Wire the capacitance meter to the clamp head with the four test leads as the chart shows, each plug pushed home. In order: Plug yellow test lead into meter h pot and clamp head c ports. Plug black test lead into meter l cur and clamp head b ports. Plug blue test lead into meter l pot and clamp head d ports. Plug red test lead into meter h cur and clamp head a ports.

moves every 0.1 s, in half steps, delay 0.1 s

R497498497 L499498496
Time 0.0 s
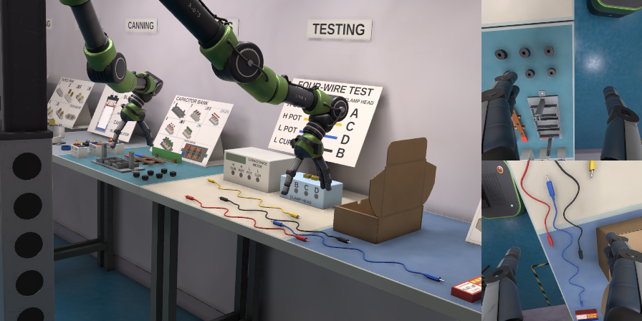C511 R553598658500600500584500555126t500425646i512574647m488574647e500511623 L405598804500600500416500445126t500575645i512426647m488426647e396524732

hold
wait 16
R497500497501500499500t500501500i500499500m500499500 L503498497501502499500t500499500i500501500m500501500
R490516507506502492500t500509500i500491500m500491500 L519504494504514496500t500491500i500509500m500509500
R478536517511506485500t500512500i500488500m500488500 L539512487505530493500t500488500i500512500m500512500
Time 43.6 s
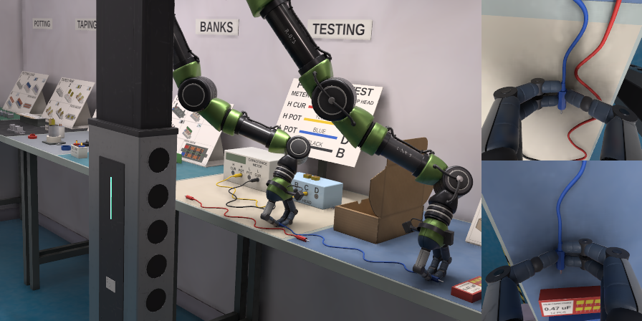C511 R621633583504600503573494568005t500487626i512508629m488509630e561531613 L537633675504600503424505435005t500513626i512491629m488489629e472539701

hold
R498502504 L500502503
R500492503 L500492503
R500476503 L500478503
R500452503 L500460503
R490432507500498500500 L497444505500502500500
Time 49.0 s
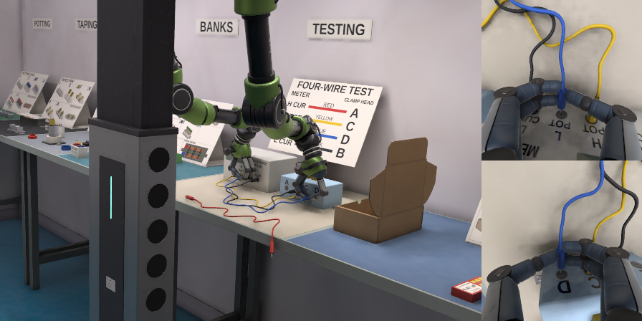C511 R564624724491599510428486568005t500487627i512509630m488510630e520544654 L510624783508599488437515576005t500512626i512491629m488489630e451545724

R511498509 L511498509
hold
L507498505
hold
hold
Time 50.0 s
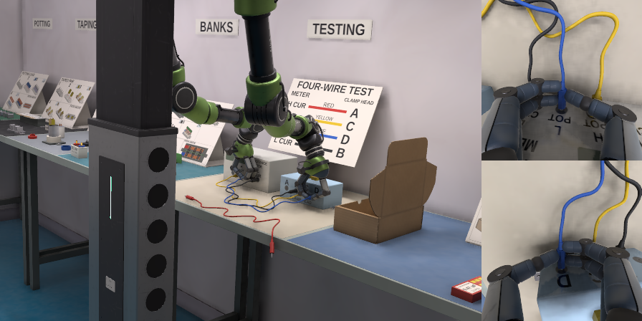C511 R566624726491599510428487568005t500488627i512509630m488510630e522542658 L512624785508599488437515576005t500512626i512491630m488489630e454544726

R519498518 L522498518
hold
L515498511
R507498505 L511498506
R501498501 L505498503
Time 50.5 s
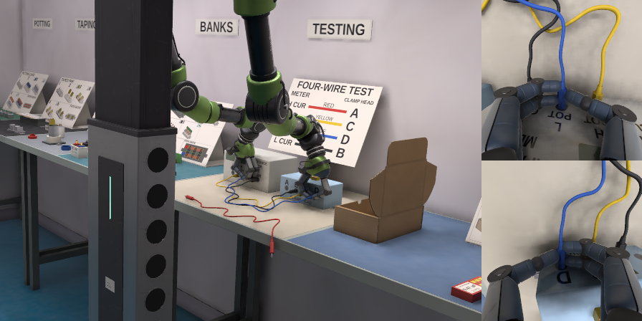C511 R567624727491599510428487568005t500488626i512509630m488510631e523541660 L513624786508599488437514576005t500512626i512491630m488489630e456543727

R497498497 L501498499
R495500494 L499498496
R495500494 L497498494
hold
hold
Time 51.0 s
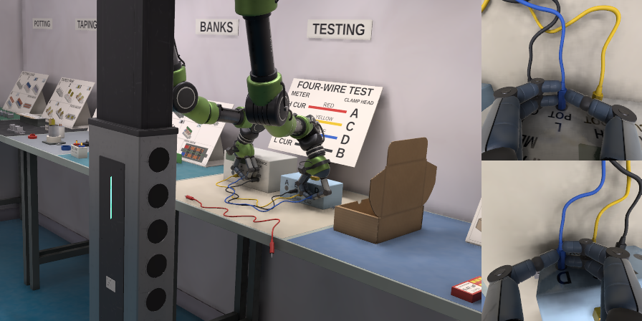C511 R567624726491599511428486568005t500488627i512509630m488510631e522542658 L513624786509599488437514576005t500512626i512491630m488489630e454544726

hold
R499500496t500510495i500491495m500490494 L500498497t500491496
R500498494t500506497i500495497m500494496 L500498500t500494498i500504497m500505497
R500492494t500499501i500503500m500502499 L500492500t500501501i500497499m500498499
R497484494t500494503i500508501m500507500 L499484499t500506503i500492501m500493501
R491464490t500493503i500509501m500507500 L493466493t500507503i500491501m500493501
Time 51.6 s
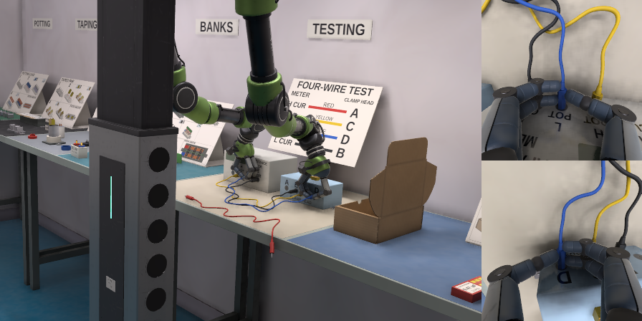C511 R567624726491599510428486568006t500487627i512510630m488511631e522542657 L513624786509599488437515576007t500513627i512490630m488488630e454544726

R480448480t500493502i500507500m500507500 L484452482t500507502
R457440452501508501500t500497501i500503500m500503500 L461442462500498500500t500503501i500497501
R438444427501520501500t500499500 L438444443500492500500i500499500m500499500
R435460413501540501500 L430460434500474500500t500499500
R447478411504558502500 L433480434501456499500
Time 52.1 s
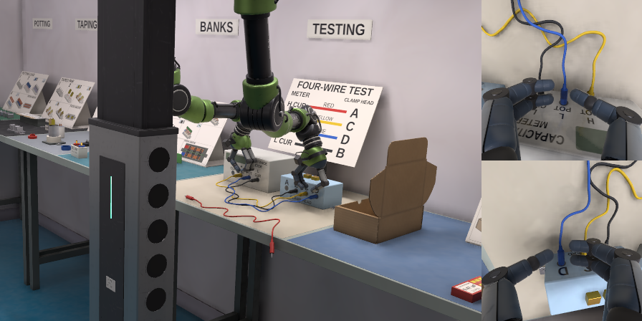C511 R562615720491599511431486571021t500480630i512518631m488518631e517545648 L508615781509599488436515575021t500520630i512482631m488482631e447546720

R461492414504568502500 L440496439500444497500
R466498417505574503500 L445506442499440499500
R469500418511574501500 L448508445499438499500
R467498415516572499500 L448508445499438499500
R465498413518572500500 L447506443499438499500
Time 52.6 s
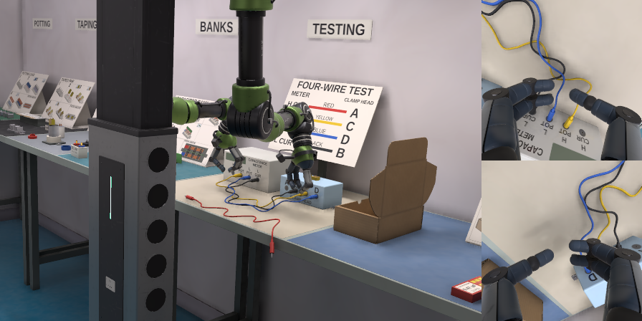C511 R553612703498598519469482593021t500480630i512518631m488518631e510548632 L496614769514599493413516547020t500519629i512482631m488482631e435548711

R464498414518572500500 L445506442500438497500
R465498419515574502500 L445506442499436496500
R466498420514574504500 L447508443500438494500
R469498423508574506500 L448508445502438493500
R469500423507574507500 L448508445503438492500
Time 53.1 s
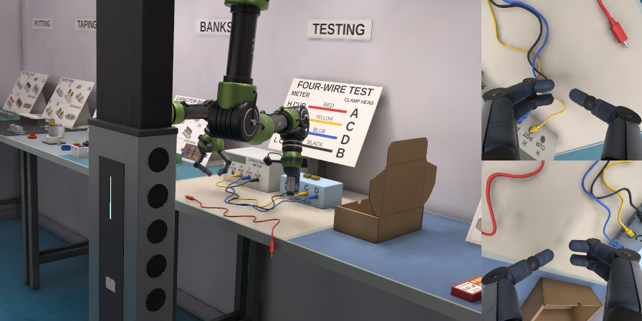C511 R546612686510595529519470593021t500480630i512518631m488518631e499547614 L485615757518598501402518505020t500519629i512482631m488482631e425548703

R469500423504574510500 L447508443500438492500
R468500422502576511500 L447508443499438493500
R468498422499576511500 L448506445497438494500
R467500425498574513500 L449508446496438498500
R469510426494570514500 L453520451493442504500
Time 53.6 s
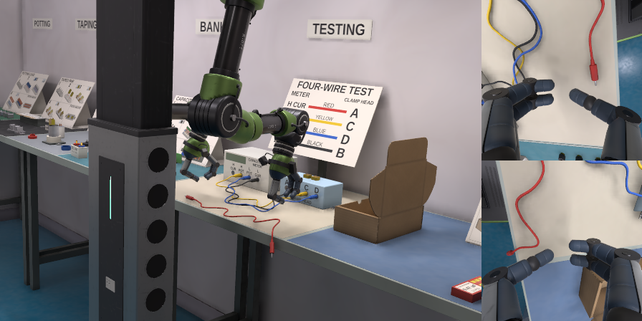C511 R540612670518595524566470569021t500480630i512518631m488518631e488542603 L475617746521597510410523463020t500519629i512482631m488482631e413544693

R473522433491562516500 L460534455490448509500
R481534452488544516500 L473542470489464512500
R490538474489522515500 L485540484491480511500
R498530491 L495528494
hold
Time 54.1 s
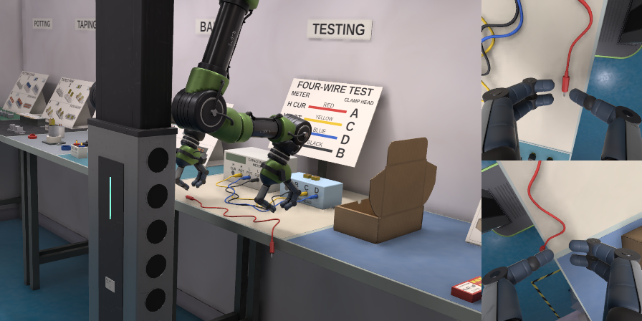C511 R535616658515598511590482540021t500480630i512518631m488518631e480540603 L467623738512599511426516435020t500519629i512482631m488482631e410543690

R500506500499500501500
hold
hold
hold
R501506510499490499500
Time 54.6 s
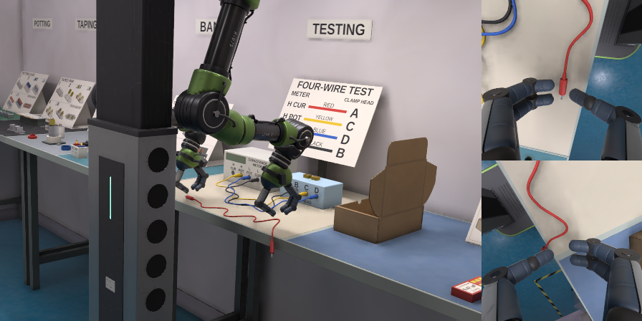C511 R535618658513599509590484540021t500480630i512518631m488518631e481541604 L467625738511599510427515434020t500519629i512482631m488482631e411543690

R500514521499480499500
R500520530499468499500
R499524535499462499500
R501526537497460500500 L500500500
R499530535497462503500
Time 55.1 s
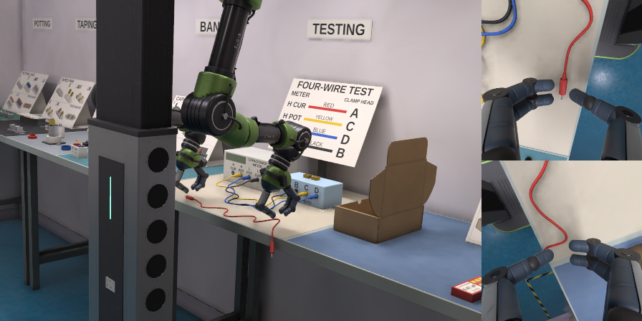C511 R535621662513599510584484553021t500480630i512518631m488518631e486542604 L467625738511599510426515434020t500519629i512482631m488482631e411543690

R499538525494466505500
R498544515491474508500
R498542507488482508500
R501534504490488507500
R508520509496492504500
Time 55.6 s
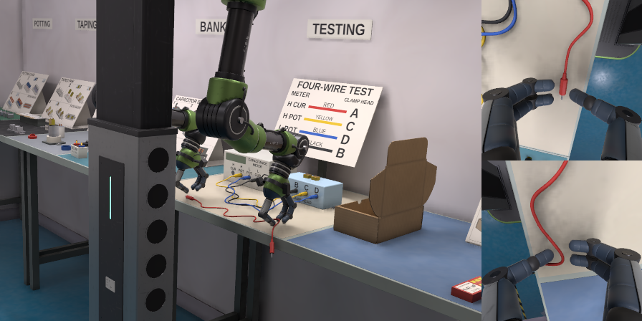C511 R535629667507599508570489570021t500480630i512518631m488518631e494545610 L467625738511599510426515434020t500519629i512482631m488482631e411543690

R516508515500492500500
R527500524503492497500
R532496530504492496500
R538490536506490495500
R536484537506488495500
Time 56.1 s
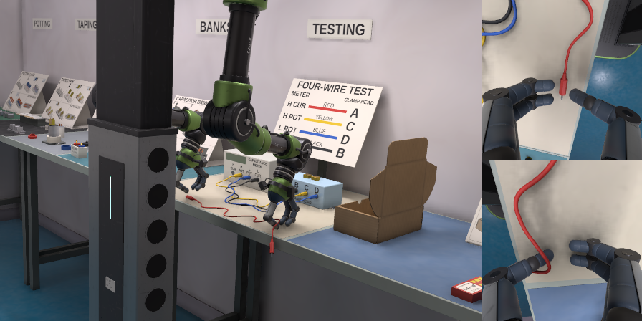C511 R539631671506600507566490575021t500480630i512518631m488518631e498547615 L467625738511599510426515434020t500519629i512482631m488482631e411543690

R535484542506484495500
R532486544506482495500t500501500
R527492548503476497500
R521498551500472497500
R517502558499468499500
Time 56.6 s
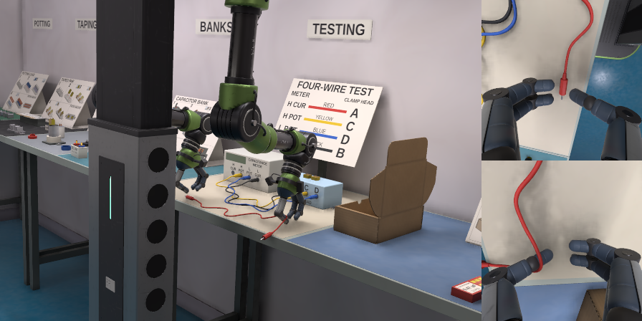C511 R545629679508599512557486581023t500479631i512518631m488518631e502548620 L467625738511599510426515434020t500519629i512482631m488482631e411543690

R511504560496468501500t500504498
R502508560494468503500t500504498
R497510556493470504500
R493510546491474505500
R492508536491480505500
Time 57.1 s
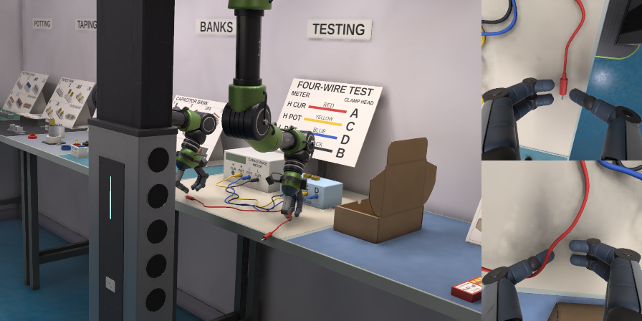C511 R547630691505599511537488592020t500481629i512518631m488518631e509548630 L467625738511599510426515434020t500519629i512482631m488482631e411543690

R495504521
hold
hold
Rt500499500
hold
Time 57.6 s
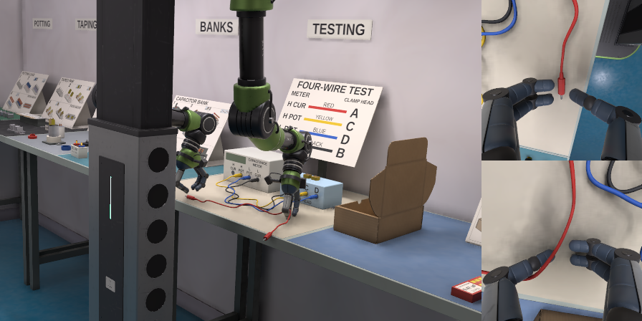C511 R547631695502600507529492595019t500482629i512518631m488518631e512548636 L467625738511599510426515434020t500519629i512482631m488482631e411543690

hold
hold
hold
R499500499
hold
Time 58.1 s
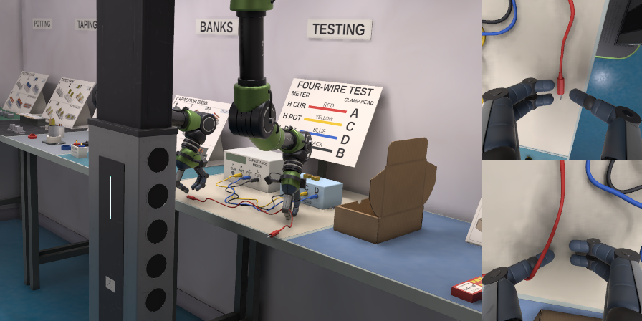C511 R547631695502600507529492595020t500481629i512518631m488518631e512548636 L467625738511599510426515434020t500519629i512482631m488482631e411543690

L500504500499498501500
L507516505496490504500
L511528506494484505500
L510538505491486508500
L507540502491492508500
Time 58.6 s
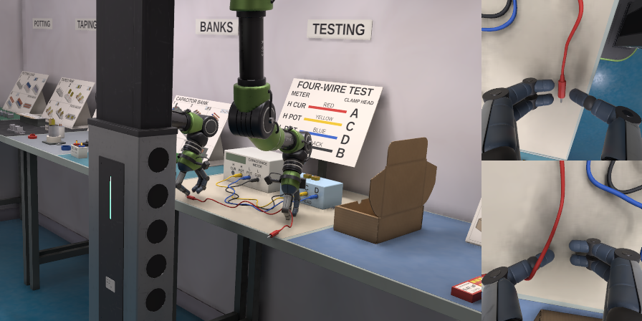C511 R546631695502600507529492595020t500481629i512518631m488518631e512548636 L468628739508599508430511430020t500519629i512482631m488482631e413544692

L503534500492496509500
L500522500
hold
L500510500
Lt500502503
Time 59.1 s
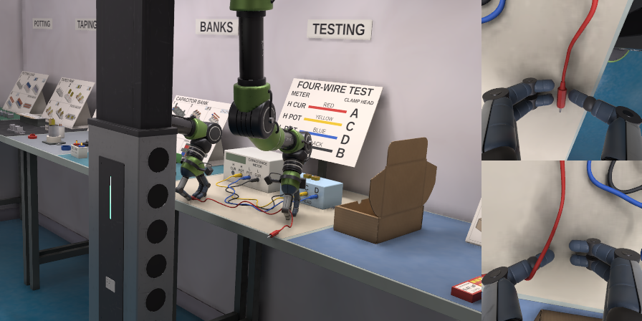C511 R546631695502600507529492595020t500481629i512518631m488518631e512548636 L468632739503600504432505427019t500517627i512482631m488482631e418546696

hold
Lt500503504
Lt500504504
Li500501500m500501500
Lt500498503i500505500m500505500
Lt500498502
Lt500498502i500505500m500505500
Lt500498502i500505500m500505500
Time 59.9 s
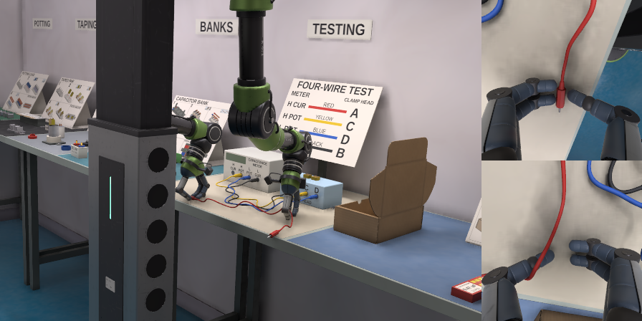C511 R546631695502600507529492595020t500481629i512518631m488518631e512548636 L468632739503600503432504427013t500516627i512486631m488486631e418546696

Lt500498502i500505500m500505500
Lt500498502i500505500m500505500
Lt500502502i500505500m500499500
Lt500499500i500502498m500502498
Lt500494497i500505496m500506496
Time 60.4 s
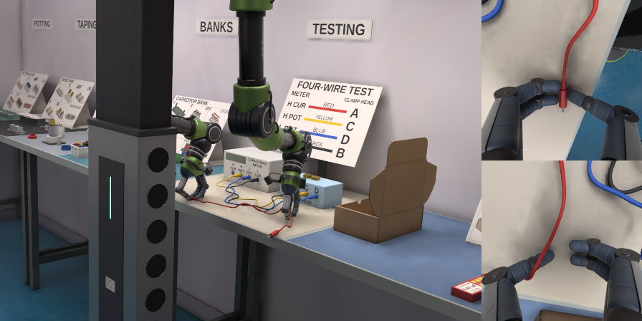C511 R546631695502600507529492595020t500481629i512518631m488518631e512548636 L468632739503600503432504427009t500516628i512491631m488489631e418546696

Lt500488494i500508494m500510494
hold
Li500507496m500508496
Li500508496
hold
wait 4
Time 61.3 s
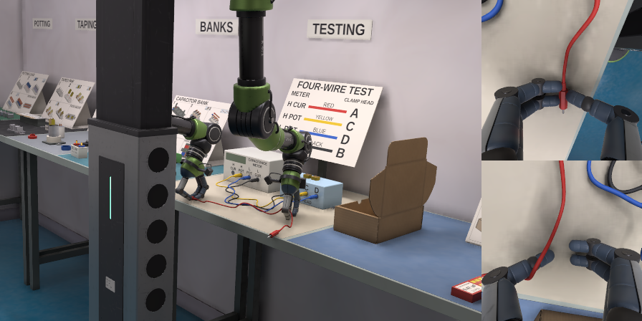C511 R546631695502600507529492595020t500481629i512518631m488518631e512548636 L468633739503600504432505427005t500514626i512492629m488491629e418546696

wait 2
L501494501
L501478501502500496500
L500454500508500491500
L499436501515502484500
L502434514518518481500
L508444533517536483500
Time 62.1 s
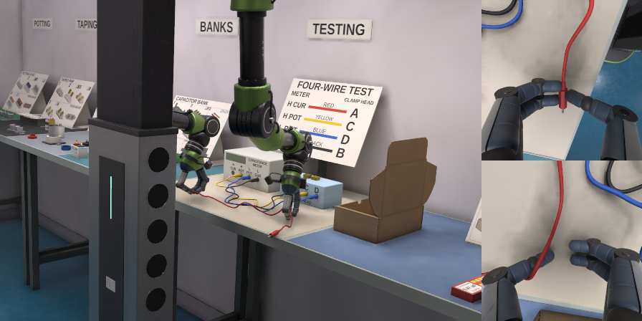C511 R547632696502600507529493595020t500481629i512518631m488518631e512548636 L469626740509599508432512428005t500514626i512492630m488491630e415545693

L515464553509554489500
L522482566506564497500
L526494574503568503500
L524500575501570504500
L524500575501570504500
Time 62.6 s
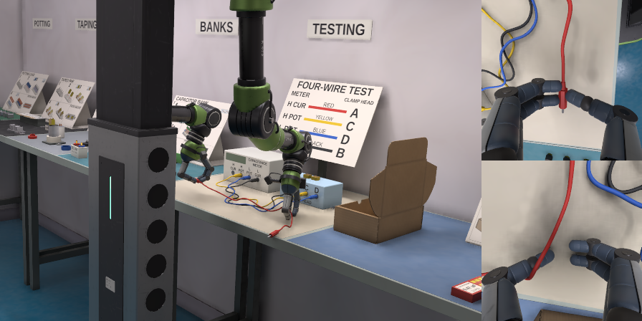C511 R546631695502600507529492595020t500481629i512518631m488518631e512548636 L473620751518598508410520461005t500514626i512492630m488491630e417545693

L523500574501572504500
L524498572503572503500
L524498572503572503500
Rt500500501 L523500574503572503500
L524500575504572504500
